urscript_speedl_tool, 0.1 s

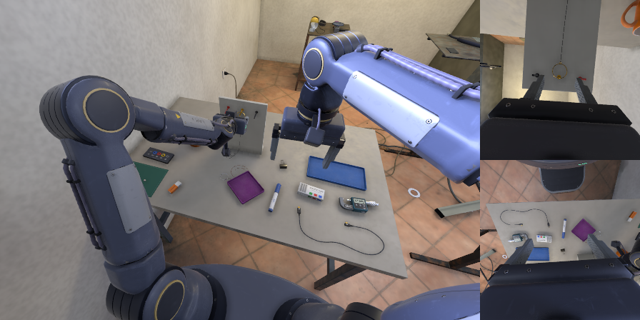R 139 353 303, 0 100 0, -98 0 22, 110. L -10 479 613, 24 42 87, -96 0 26, 62. Camera 740, 0 77 64, 100 0 0

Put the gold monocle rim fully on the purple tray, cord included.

speedl(in_tool([0.000, 0.000, 0.000, 0.00, 0.00, 0.00]), a=5) # right
rq_move(0) # right
speedl(in_tool([0.004, -0.005, 0.096, 0.00, 0.00, 0.00]), a=5) # left
rq_move(119) # left
